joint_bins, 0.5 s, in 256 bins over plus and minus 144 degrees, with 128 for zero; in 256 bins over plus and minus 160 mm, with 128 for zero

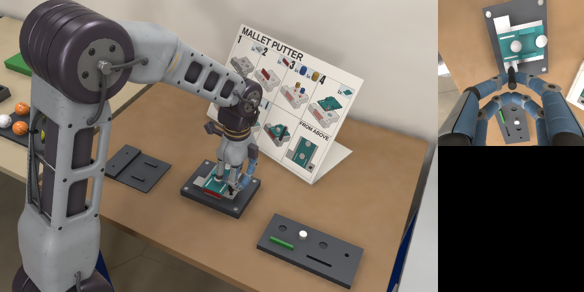R joints 15 13 119 0 47 -4, 739 -113 102, 1 -1 -100, 98 -17 2, 7, tips 18 -10 146, 18 13 146, -18 5 143, -18 -5 143. Torso joints 332. Base. Camera 108 -421 842, 65 36 -67, 48 -88 -1

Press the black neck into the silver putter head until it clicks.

128 129 129 128 126 128 0 128 128 128 128 128 128 128 128 128 128 128 128 128 128 128 128
